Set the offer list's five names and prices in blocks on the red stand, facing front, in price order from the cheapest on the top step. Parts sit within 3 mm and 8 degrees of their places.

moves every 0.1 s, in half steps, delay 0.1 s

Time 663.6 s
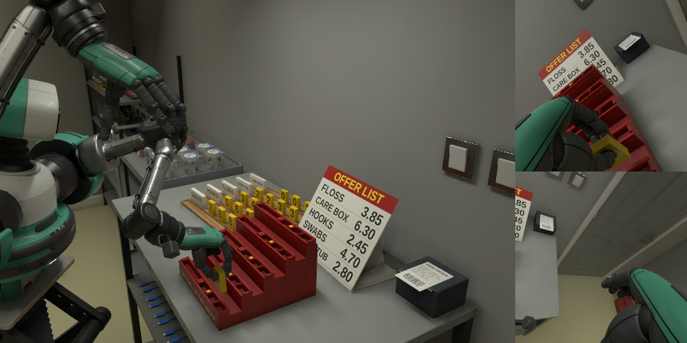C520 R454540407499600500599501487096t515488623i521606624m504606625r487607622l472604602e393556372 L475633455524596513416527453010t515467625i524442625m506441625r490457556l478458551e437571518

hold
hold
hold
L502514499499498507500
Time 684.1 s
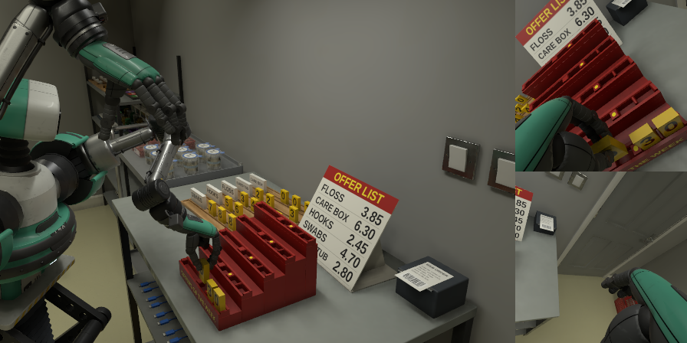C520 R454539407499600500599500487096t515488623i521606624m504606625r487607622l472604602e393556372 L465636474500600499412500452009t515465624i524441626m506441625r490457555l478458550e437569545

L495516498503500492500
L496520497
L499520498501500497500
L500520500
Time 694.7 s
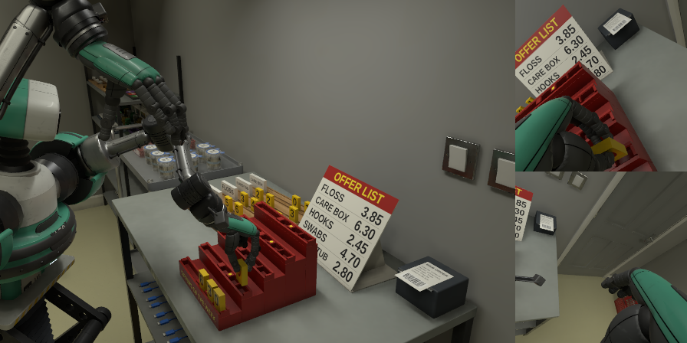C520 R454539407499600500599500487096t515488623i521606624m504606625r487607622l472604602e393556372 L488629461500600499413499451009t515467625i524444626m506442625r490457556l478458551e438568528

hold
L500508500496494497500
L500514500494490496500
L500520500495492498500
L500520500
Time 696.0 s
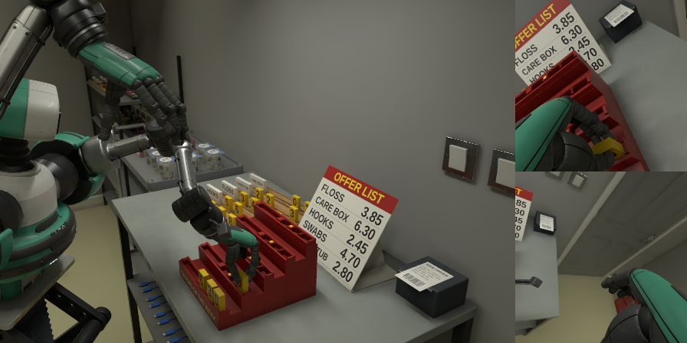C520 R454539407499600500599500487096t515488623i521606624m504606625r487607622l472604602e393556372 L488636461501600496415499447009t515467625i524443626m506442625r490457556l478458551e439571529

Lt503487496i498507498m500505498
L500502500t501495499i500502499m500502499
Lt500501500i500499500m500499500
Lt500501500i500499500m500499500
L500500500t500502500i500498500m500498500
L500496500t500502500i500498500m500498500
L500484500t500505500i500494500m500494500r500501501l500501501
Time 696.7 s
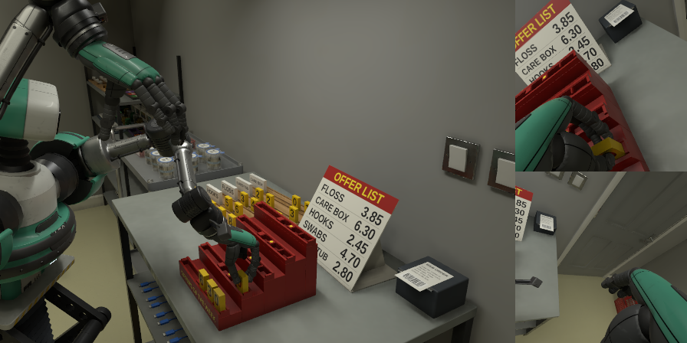C520 R454540407499600500599501487096t515488623i521606624m504606625r487607622l472604602e393556372 L488636461501600496415499447014t514469625i525441626m506440625r490457556l478458551e439572529

L500470500t501509499i499488499m500489500r500500503e493480499
L499460503t501506499m500491500r500501504l500501503e492478506
L500458509m500496500r500503505l501502506e493478508
L505464529i500498500m500499500r500502506e495484527
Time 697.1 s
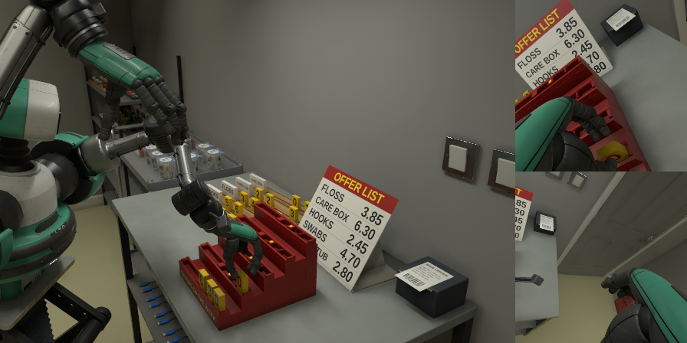C520 R454540407499600500599501487096t515488623i521606624m504606625r487607622l472604602e393556372 L488630461501600496415499447032t515477624i524430626m506430625r490458560l478459554e438568529

L509468551l500500503e494484545
L512474578r500499503l500500502e491486570
L514474595499500503500r500500502
L516472605498500505500
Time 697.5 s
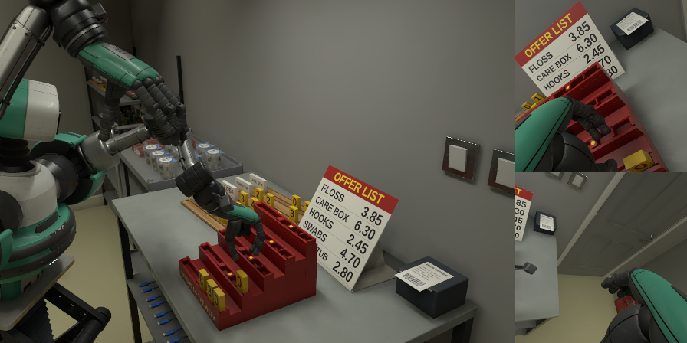C520 R454540407499600500599501487096t515488623i521606624m504606625r487607622l472604602e393556372 L490624473501600496415499447033t515477624i524429626m506430625r490459565l478460559e436565543

L515472608497498508500
L518470609497498508500l501500501e472500586
L518472609497498508500e467498580
L518474609497500508500e465504576
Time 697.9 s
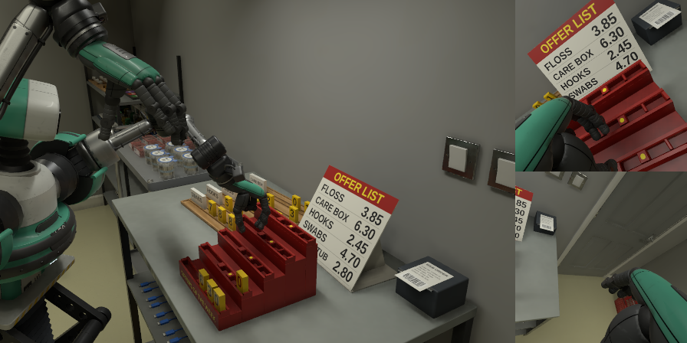C520 R454539407499600500599500487096t515488623i521606624m504606625r487607622l472604602e393556372 L494618496496600493416493447033t515477624i524429626m506430625r490460566l479461560e430565562

L516478610497500508500e466510569
L517482611497498508500e465512563
L515490612497498508500e465516558
L514502610495498509500e469522552
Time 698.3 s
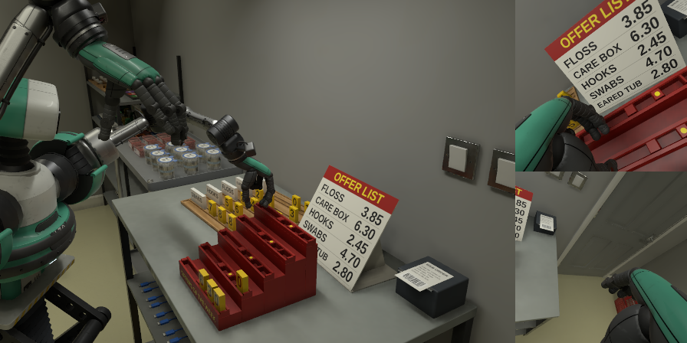C520 R454540407499600500599501487096t515488623i521606624m504606625r487607622l472604602e393556372 L497614519491599490417487446033t515477624i524429626m506430625r490460566l479461560e423568576

L511516608495498509500e469524548
L507536600497498508500
L506554592497500508500
L507570585497500508500
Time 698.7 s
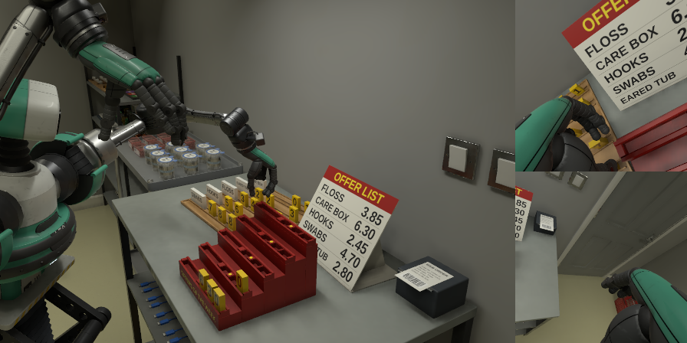C520 R454539407499600500599501487096t515488623i521606624m504606625r487607622l472604602e393557372 L499619541485598487418480446033t515477624i524429626m506430625r490460566l479461560e417574585

L505578577
L502574565501498502500
L500564553
L501550535500500500500
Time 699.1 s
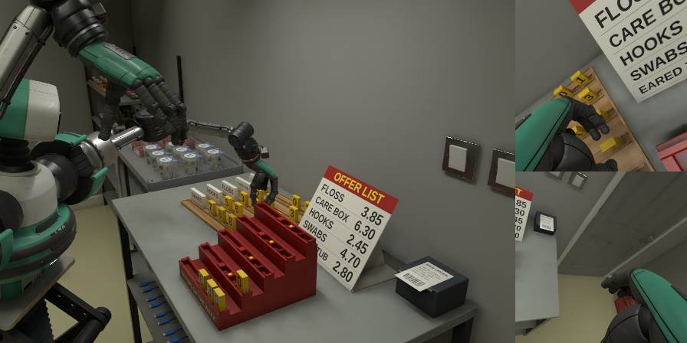C520 R454539407499600500599500487096t515488623i521606624m504606625r487607622l472604602e393556372 L500634556481597486419477446033t515477624i524429626m506430625r490460566l479461560e413581590

L501536517e495508503
L501518506e498498501
hold
hold
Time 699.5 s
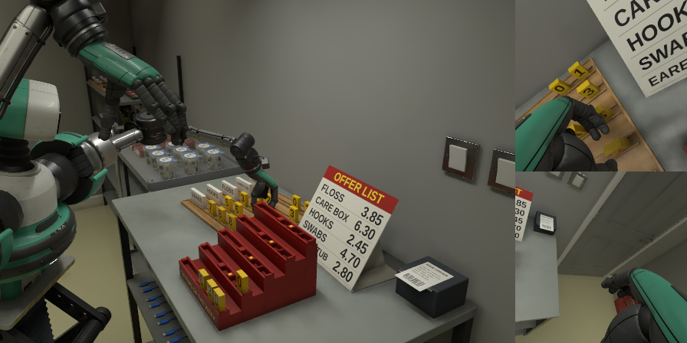C520 R454539407499600500599500487096t515488623i521606624m504606625r487607622l472604602e393556372 L500641560481597486419477446033t515477624i524429626m506430625r490460566l479461560e413582591

hold
L500514500t500498500i500504500m500502500
L500528500t500496500i500506500m500505500
L500536500t500496500i500506500
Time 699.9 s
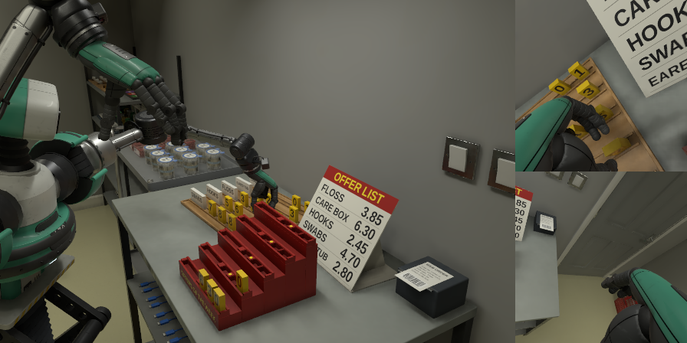C520 R454539407499600500599500487096t515488623i521606624m504606625r487607622l472604602e393556372 L500643559481597486419477446030t515476624i524431626m506431625r490460566l479461560e413583591

L500534500t500496500i500506500m500505500
L498526501t500497500i500506500m500505500
L498514501t500497500i500506500m500505500
L500506500t500496500i500506500m500505500
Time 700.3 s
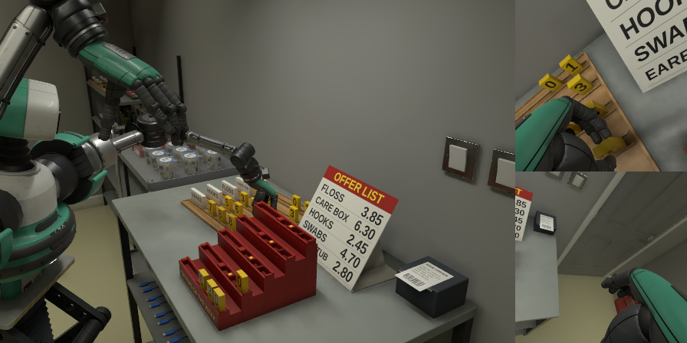C520 R454539407499600500599501487096t515488623i521606624m504606625r487607622l472604602e393556372 L500649560481597486419477446019t515472624i524439626m506437625r490460566l479461560e413584591

L500502500i500506499m500505500
Lt500501500i500502499m500505500
Lm500505500
Lt500494499i499503499m500501499l500500499
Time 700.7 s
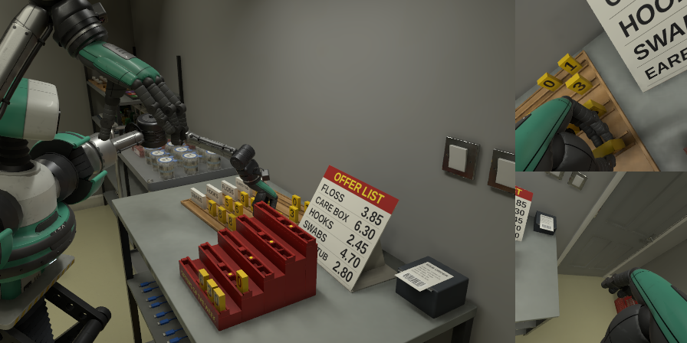C520 R454539407499600500599500487096t515488623i521606624m504606625r487607622l472604602e393556372 L501650560481597486419477446014t515472625i524443625m506443626r490460566l479461560e413584591

Lt501487497i499505499m500501498r500500498l500500498
L500496500t501482495i498508498m499503497r500500497l500500497
L500486500t501485495m499506497r500500497
L497472499t501487496i498510496m499507497r500500497l501499497
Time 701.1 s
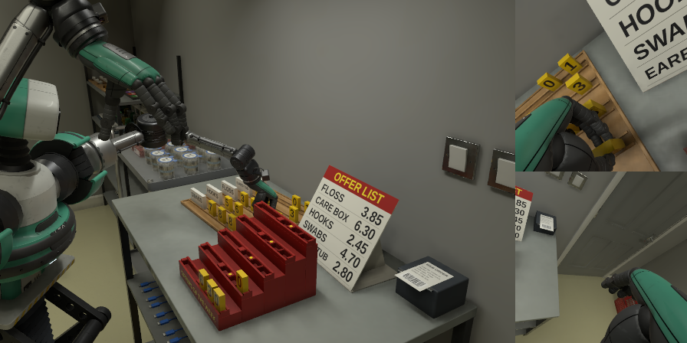C520 R454539407499600500599501487096t515488623i521606624m504606625r487607622l472604602e393556372 L501649560481597486419477446011t515468624i524442626m506442625r490460564l479461557e413584591

L493460494i498511496r500500497
L488450488r500500497l501499498
L480438476r500500497l500500498
L469430466e488478503
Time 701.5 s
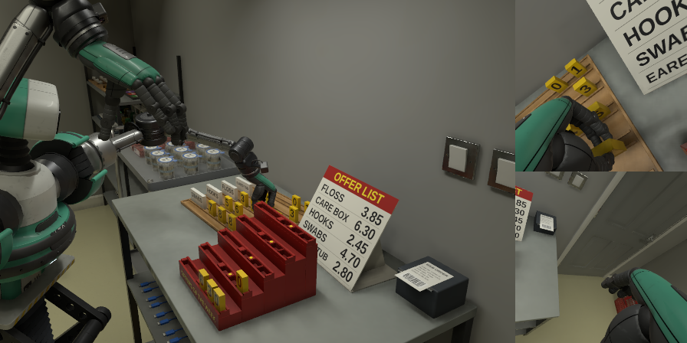C520 R454539407499600500599501487096t515488623i521606624m504606625r487607622l472604602e393556372 L499640558482597486419477446010t515468624i524443626m506442625r490460560l479459555e412582592

L459420455r500499497l500500498e487470501
L454414449
L455418446502502499500
L461424445r500499499l500499499
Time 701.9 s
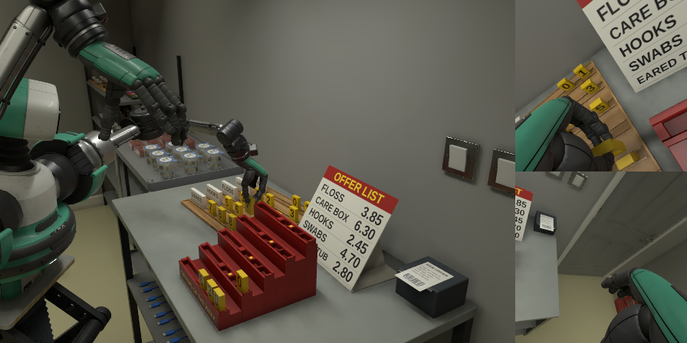C520 R454540407499600500599501487096t515488623i521606624m504606625r487607622l472604602e393556372 L490624548482597486419477446010t515468624i524443626m506442625r490459557l479459552e409577592

L467442445502504499500
L474454444
L481468440500502500500m500506498r499499499
L485476436502502499500e522472472
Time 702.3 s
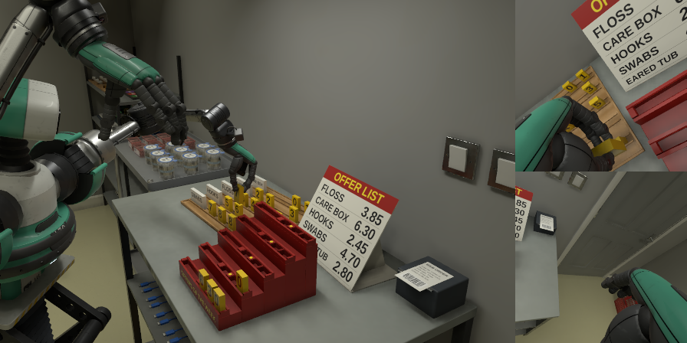C520 R454539407499600500599500487096t515488623i521606624m504606625r487607622l472604602e393556372 L483612537483598488417479448010t515468624i524443626m506442625r490458557l478458552e412572589

L488486426501504497500e526470466
L490494417501504497500
L490504403501504497500
L492514393501504497500
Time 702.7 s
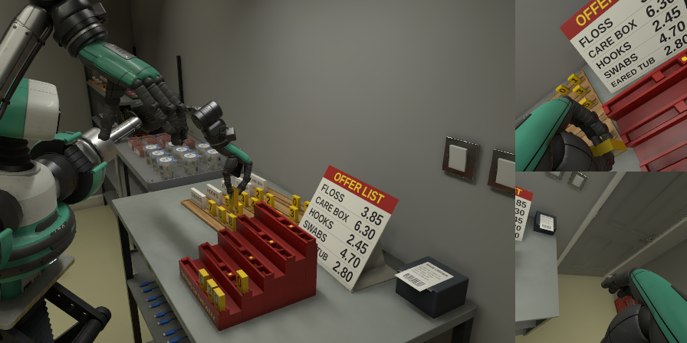C520 R454539407499600500599500487096t515488623i521606624m504606625r487607622l472604602e393556372 L481610521485598489416481449010t515468624i524443626m506442625r490458556l478458551e418567580

L494520388e546478430
L496524389499504498500e544480424
L497528391501504497500e543486418
L498532393501504497500e541494414
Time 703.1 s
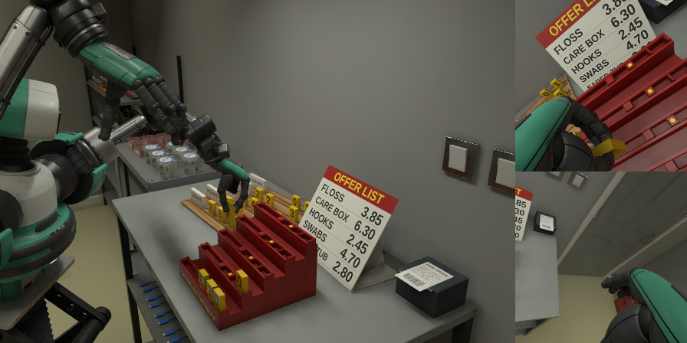C520 R454540407499600500599501487096t515488623i521606624m504606625r487607622l472604602e393556372 L480615498486599491414483451010t515468624i524443626m506442625r490458556l478458551e428563564

L503534397e537500414
L508538408499502498500
L513538423
L513538439
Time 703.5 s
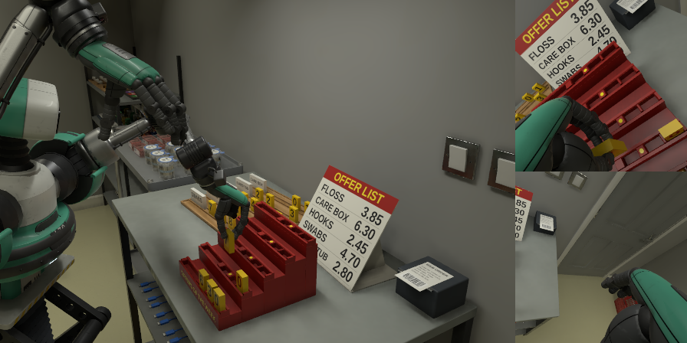C520 R454539407499600500599500487096t515488623i521606624m504606625r487607622l472604602e393556372 L481622477486599492413484453010t515468624i524443626m506442625r490458556l478458551e435564547

L510534460
L506526480
L503514492
hold
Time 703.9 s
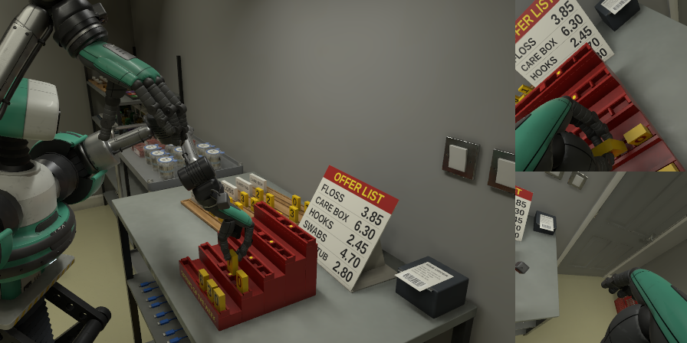C520 R454540407499600500599501487096t515488623i521606624m504606625r487607622l472604602e393556372 L483629470486599492413484453010t515468624i524443626m506442625r490458556l478458551e437567541

hold
hold
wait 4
L503504501502498499500
L505512502502494499500
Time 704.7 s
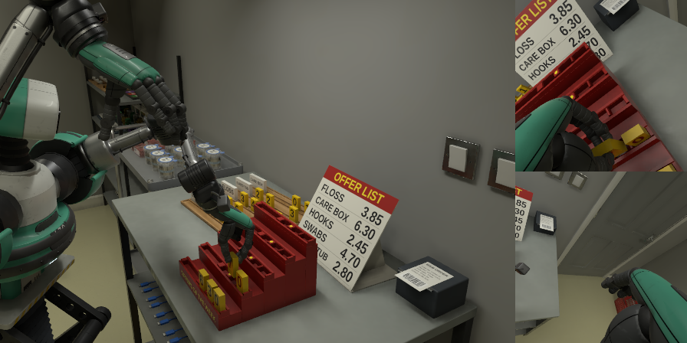C520 R454539407499600500599501487096t515488623i521606624m504606625r487607622l472604602e393556372 L483629469487599491413484453010t515468624i524443626m506442625r490458556l478458551e437568541

L503518501t501488497i498511496r500499500l500500499
L500520500
L500520500
L500518500e500502500
